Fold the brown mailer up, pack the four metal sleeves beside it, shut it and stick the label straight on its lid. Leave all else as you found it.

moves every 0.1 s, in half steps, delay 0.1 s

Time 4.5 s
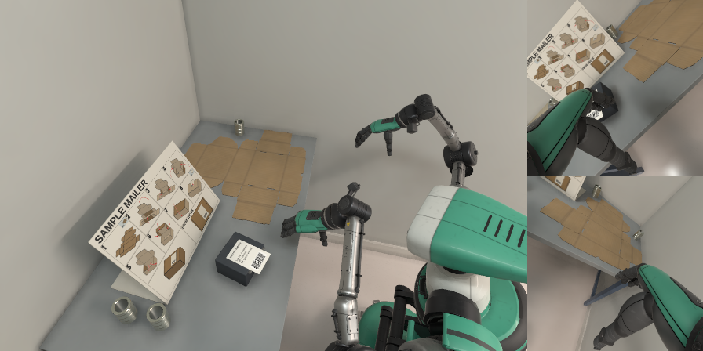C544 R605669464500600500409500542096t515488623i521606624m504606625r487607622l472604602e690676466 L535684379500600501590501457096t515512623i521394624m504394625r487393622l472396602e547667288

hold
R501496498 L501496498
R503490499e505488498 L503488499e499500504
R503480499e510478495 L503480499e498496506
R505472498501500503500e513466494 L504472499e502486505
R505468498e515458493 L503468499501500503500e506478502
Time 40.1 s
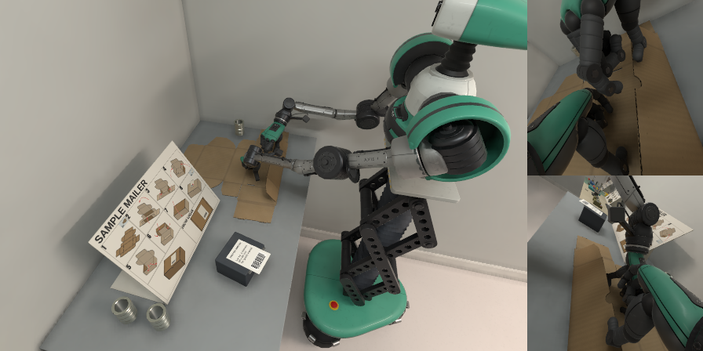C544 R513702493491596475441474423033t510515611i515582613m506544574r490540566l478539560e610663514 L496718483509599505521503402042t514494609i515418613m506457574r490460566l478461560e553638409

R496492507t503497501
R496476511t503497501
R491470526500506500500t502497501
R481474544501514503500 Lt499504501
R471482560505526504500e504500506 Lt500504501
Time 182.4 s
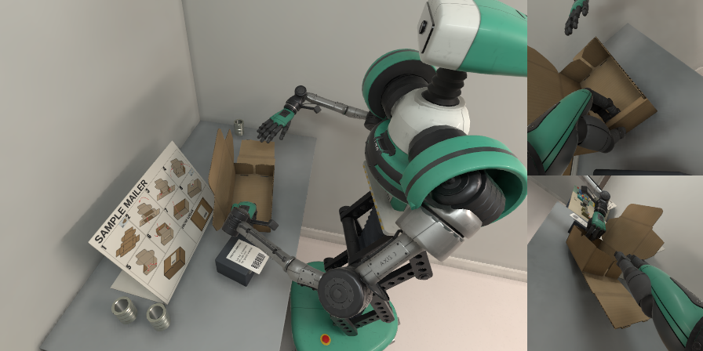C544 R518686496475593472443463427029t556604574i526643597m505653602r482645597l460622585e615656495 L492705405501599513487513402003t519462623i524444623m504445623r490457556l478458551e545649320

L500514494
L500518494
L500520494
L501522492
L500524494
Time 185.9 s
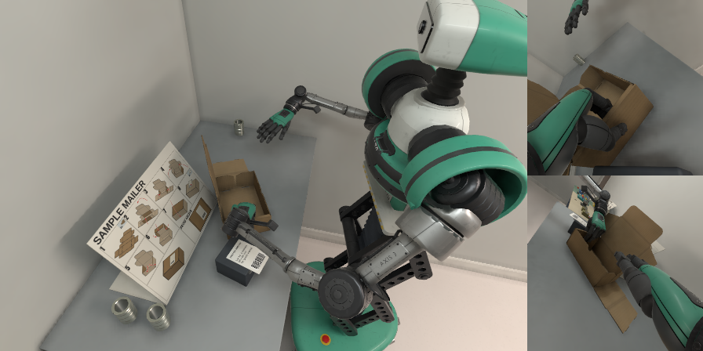C544 R518686496475593472443463427029t556604574i526643597m505653602r482645597l460622585e615656494 L491705404501599513487513402000t524458622i520441625m504447623r490457556l478458550e546649320

Rt510492504i498496505m499492508r500498502
Rt523467520i494484515m499453524r501478517l500494507 Lt494467480
Rt514437538i491472522m500408508r504426519l506458520
Rt480415545i491471519m502405469r507402483l516424501
Rt442414530i495477512m503440450r506424454l518427469
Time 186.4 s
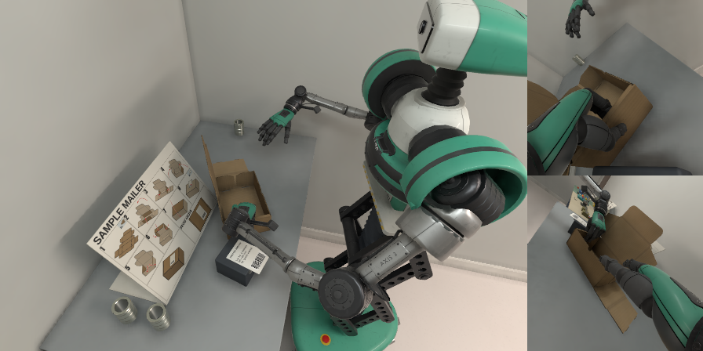C544 R518686496475593472443463427026t576561602i519623615m504581622r485594620l465597602e615656494 L492705404501599513487513402000t523458622i520441625m504447623r490457556l478458550e546649320

Rt446443512l506459460
Rt467470499 Lt493467480i499525488
Rm500500496r500499493l504501490
Rt495496499r500500495
Rl501500497 Lt491467480i496524488
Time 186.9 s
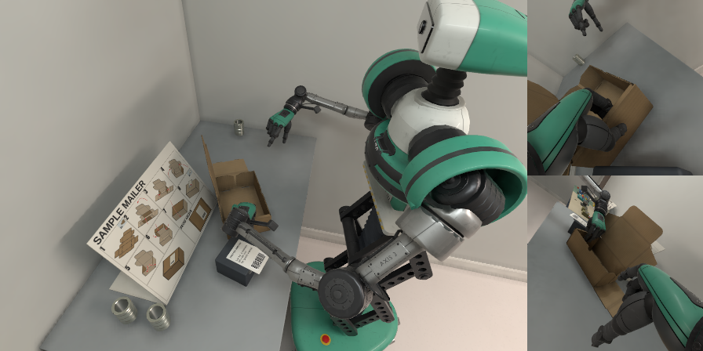C544 R518686496475593472443463427071t518489624i516606623m506543575r490540570l478539563e615656494 L491705404501599513487513402000t524459622i523440625m504447623r490457556l478458550e546649320

hold
hold
R461498472505494498500t500504501i500492502
R424496444510488497500t500509501i500485502
R410494429513486494500t500514502i500483496
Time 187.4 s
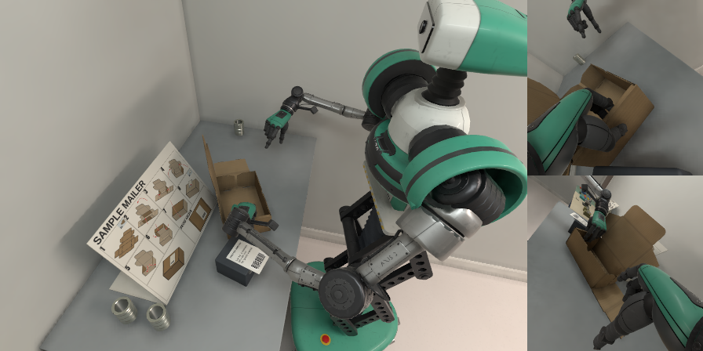C544 R512686492477594474445465424068t515489623i516601625m506544574r490540566l478539560e612656495 L491705404501599512488513402000t524459622i525441625m505447623r490457556l478458550e546649320

R416496425513486492500t500512501i500487492
R424496419513488492500i500489484 Lt490466480m500514492
R433496418512490489500i500495492
R443496415513492487500t500501497i500496492
R450500413513494487500t500505493i500498496 Lt489466479m498513492
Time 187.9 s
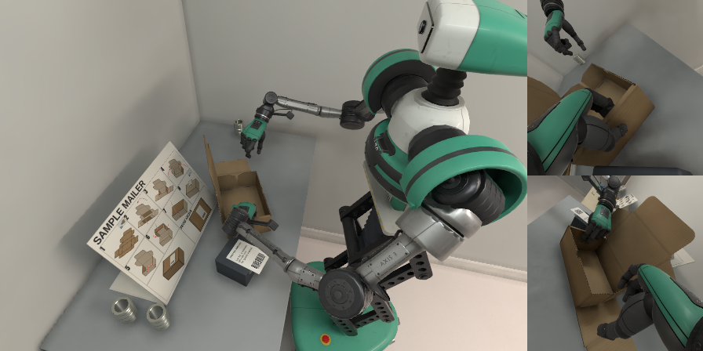C544 R492686472489598482452479415044t515503625i516580612m506544574r490540566l478539560e590655498 L491705404501599513488513402001t524460622i525441625m507447623r490457556l478458550e546649320

R461512410513496486500t500510485
R476528409514498484500t501512489i500498500
R492546425512500485500t500511500i501491497m500500498r500500498l501501498
R502556446507500486500t499497501i500500499m500499500r500500499l501500500
R507556468504500489500t500500495i500501499m500500501
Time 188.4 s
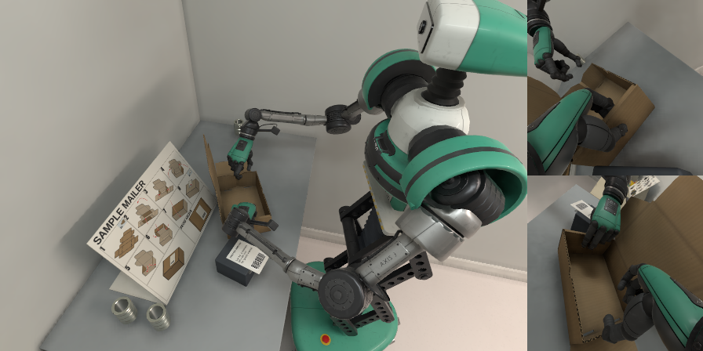C544 R486695450505600493453497412026t516517616i517573606m506544573r490540565l479539559e573656489 L491705404501599513488513402000t524460622i525441625m506447623r490457556l478458550e546649320

R506550487503500492500t500498491i499505501m500500501r500500501l500500501
R503544497501500496500t501501494
R503538499501500498500t500500497
R503524499501500498500
hold
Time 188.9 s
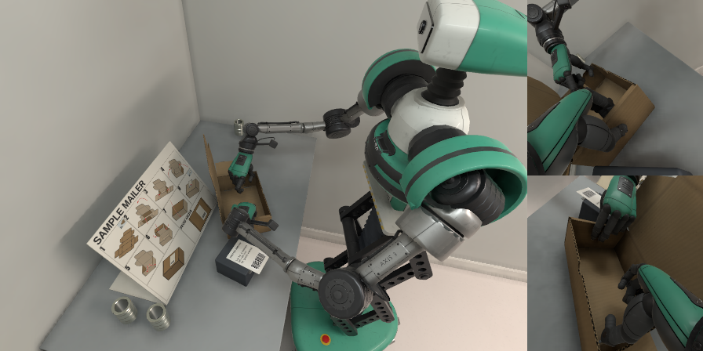C544 R488706448510599495452500412030t516516607i516578607m506544574r490540566l479539560e573658487 L491705404501599513488513402001t524460622i525441625m506447623r490457556l478458550e546649320

hold
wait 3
R501498498
hold
hold
hold
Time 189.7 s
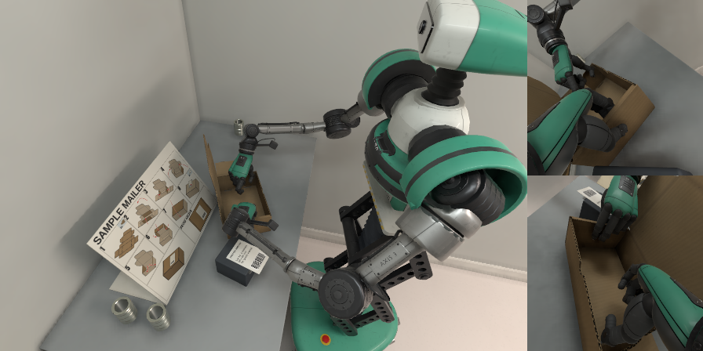C544 R488706448510599495452500412030t516516607i516578607m506544574r490540566l479539560e573658487 L491705404501599513488513402001t524460622i525441625m506447623r490457556l478458550e546649320

R511500506 Lt486472485i495520491m499509495
R523500512 Lt483479490i496516493m499505497
R524500510 Lt485486494i496513495m500502499
R522500503500502500500 Lt486490496i497511496m500502499
R524500498 Lt489491497i498509497m500502500
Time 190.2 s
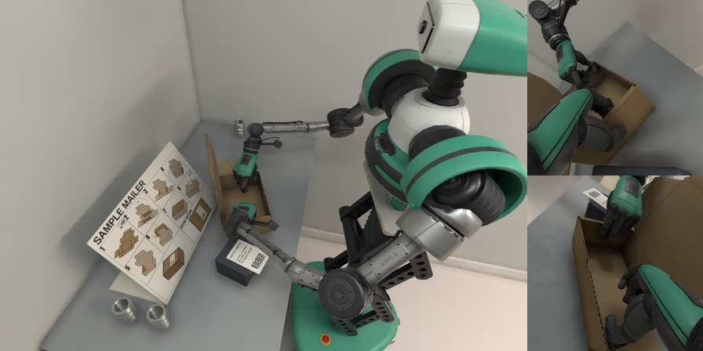C544 R493705449510599495452500412030t516516607i516578607m506544574r490540566l479539560e578658489 L492705404501599512488512402003t520461623i523441625m506445624r490457556l478458550e546649320

R528502497500502500500 Lt491493497i499508497m500501499
R533500496500504500500 Li500507498m500501500
R538500494501504498500 Lt495493497i500506498m501500500
R541500491501504498500 Li500504499
R539502490498504499500 Lt496493498
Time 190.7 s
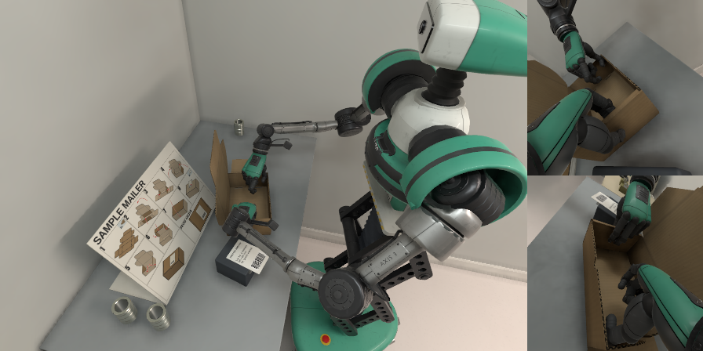C544 R502705447510599495449501414029t516517607i516578607m506544574r490540566l479539560e587659492 L492705404501599512487512402006t516465624i523444624m507445624r490456556l478458550e546649320

R537502490498504499500e540506501 Lt497492498i500501499m499501499
R536502487500504500500 Lt498492498
R532500488500504500500t501498500 Lt499491498
R527500488500504500500 Lt500490497i500499501
R523502489
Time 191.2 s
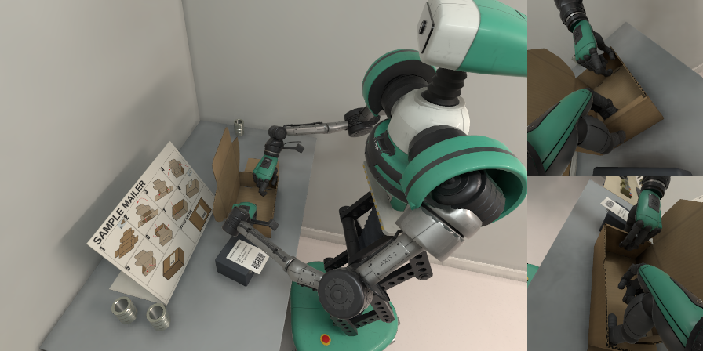C544 R511705444509599495446500416029t515517607i516578607m506544574r490540566l479539560e596659493 L492705404501599512486512402007t516467625i523444623m506445623r490456556l478458550e545649320

R520502490 Lt500490497
R516500491498502499500t502498500
R511500493t502497500
R505502498500502500500
hold
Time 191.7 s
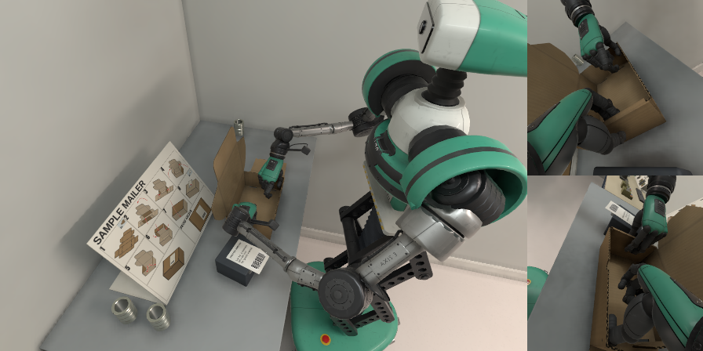C544 R515705442509599494446500416029t515516607i516578607m506544574r490540566l479539560e599659493 L492705404500599512486512402009t516468625i523444624m506445623r490456556l478458550e545649319

hold
Rt503498500
hold
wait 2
L499514496t501484495i499503499m500502499r500501500l501500501
L499520496t502477492i499506498m500505498
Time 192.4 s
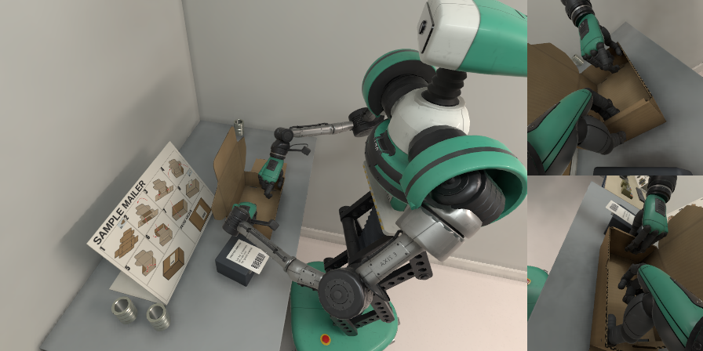C544 R515705442509599494445500416030t516516607i516578607m506544574r490540566l479539560e599659493 L492705404500599512486512402009t516468625i523444624m506446623r490456556l478458550e545649319

L499522496
L499524496m500505498
hold
Rt502497499
hold
hold
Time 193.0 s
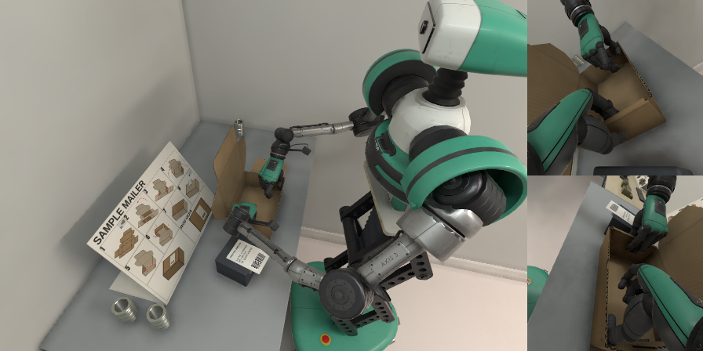C544 R515705442509599494445500416030t516516607i516578607m506544574r490540566l479539560e599659493 L492705404499599512486512402005t516467624i523447623m506447623r490456556l478458551e546649319

L499526496
Rt501498499
R496500501t500493504i499504506
R487498500t500492504
R483488500t500492505
R483474500t500494503
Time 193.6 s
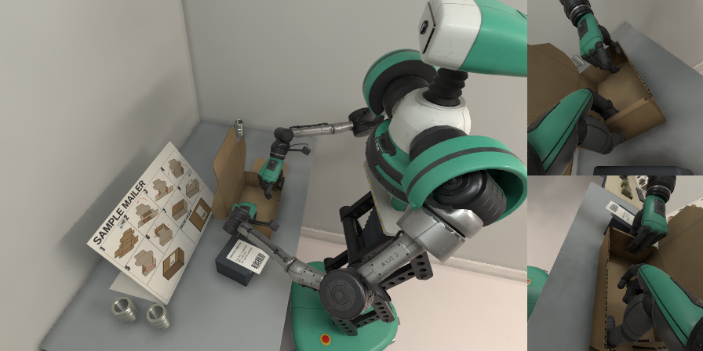C544 R514705442509599494445500416035t516512610i515581612m506544574r490540566l479539560e599659493 L492705404499599512486512402005t516467624i523447623m506447623r490456556l478458551e546649319

R484460503t500496502
R485452506t499499501 L501526498
R486450516499502504500t499504499
R485454533494506513500
R488460549491510520500e542490512
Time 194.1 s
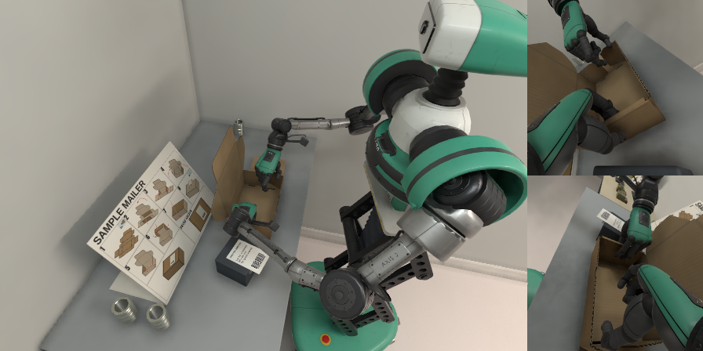C544 R511694443508600494445499417040t515508613i515582613m506544574r490540566l479539560e595658495 L491705404499599512486512402005t516467624i523447623m506447623r490456556l478458551e546649320

R489466562489514526500
R488472566486514527500t500501500
R488478566488514530500
R491484552490512522500
R495494528496506511500
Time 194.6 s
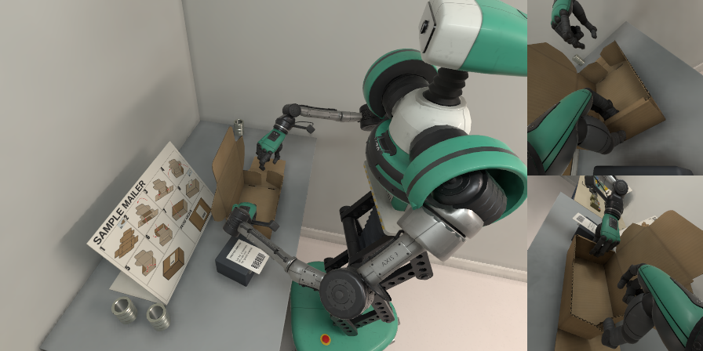C544 R508685458482597485438477425036t515512612i515582613m506544574r490540566l479539560e610655496 L491705404499599512486512402005t516467624i523447623m506447623r490456556l478458551e546649320

hold
hold
hold
hold
R496502501
R493504502
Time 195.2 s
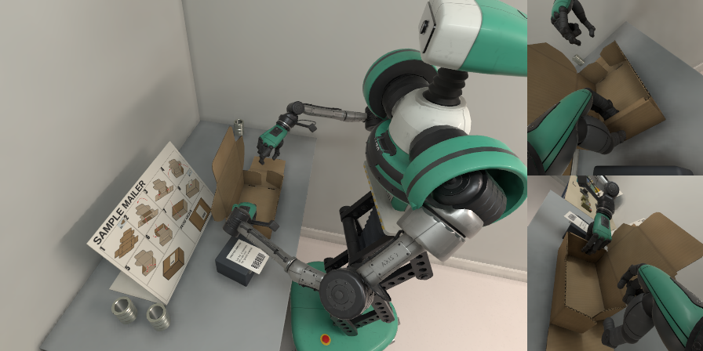C544 R508683462477596484438473427036t515512612i515582613m506544574r490540566l479539560e613655496 L491705404499599512486512402005t516467624i523447623m506447623r490456556l478458551e546649320

hold
hold
hold
L501526498498498495500
L501526503493500496500
L501526503491500495500
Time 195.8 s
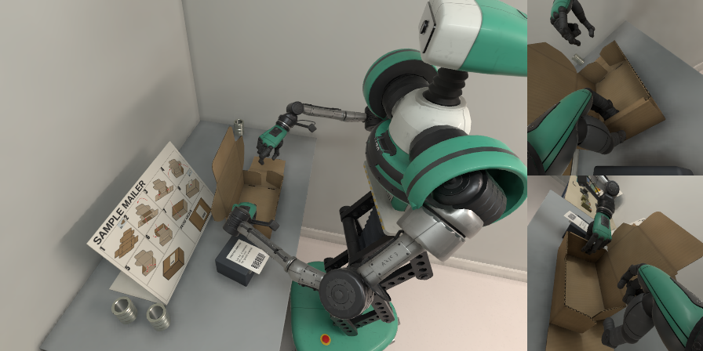C544 R508684462477596484438473427036t515512612i515582613m506544574r490540566l479539560e613655496 L491705404499599510486510401005t516467624i523447623m506447623r490456555l478458551e545648320

L502526501
hold
hold
R501506496503486492500
R507512492505470487500
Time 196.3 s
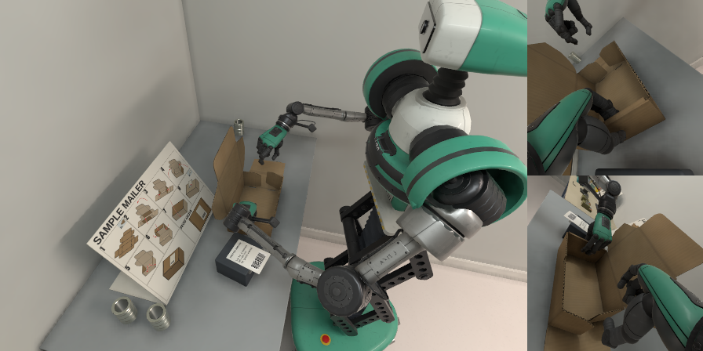C544 R508684462478596484438473426036t515512612i515582613m506544574r490540566l479539560e613655496 L492705404499600508486508401005t516467624i523447623m506447623r490456555l478458551e545648321

R510518491505464487500
R510522491506466487500
R505528491505474491500
R500536494502484494500
R497550497
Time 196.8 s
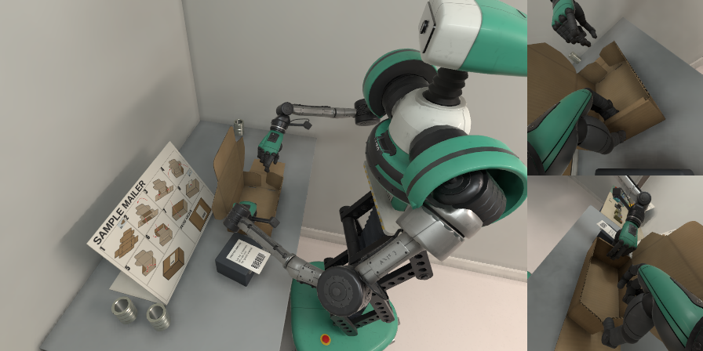C544 R511691459493598484460482410036t515512612i515582613m506544574r490540566l479539560e603653501 L491705404499600508486507401005t516467624i523447623m506447623r490456555l478458551e545648321

R492560497501498498500
R491552495
R488536492
R481520481
R477508469
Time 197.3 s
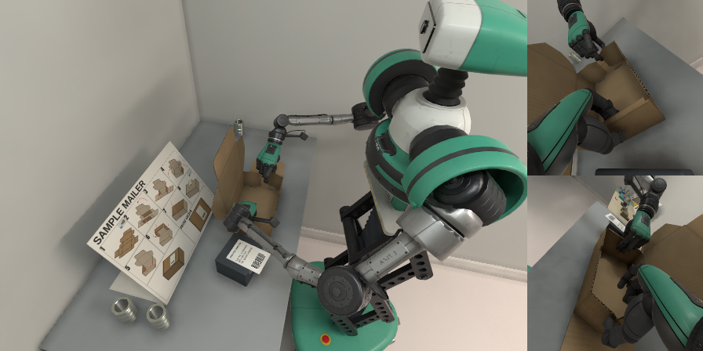C544 R509702456494599484461483410036t515512612i515582613m506544574r490540566l479539560e600656497 L491705404499600508486507401005t516467624i523447623m506447623r490456555l478458551e545648321

R477502462
R480502459
R489502458
R497500459
R502496471
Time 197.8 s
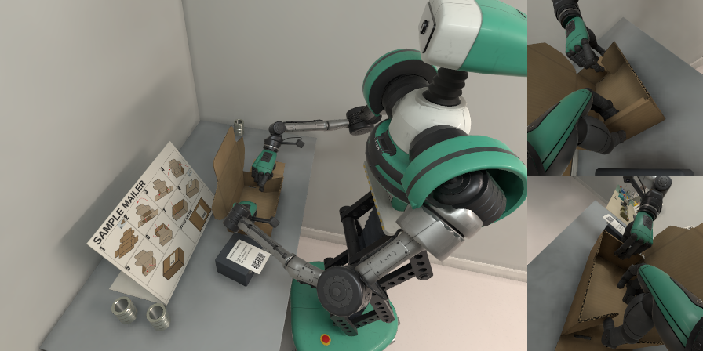C544 R506702445494599484461483410036t515512612i515582613m506544574r490540566l479539560e596659493 L491705404499600508486507401005t516467624i523447623m506447623r490456555l478458551e545648321

R500488487
R496470505
R493456521t500500499e499494510
R490468535500504500500
R488488547499512502500
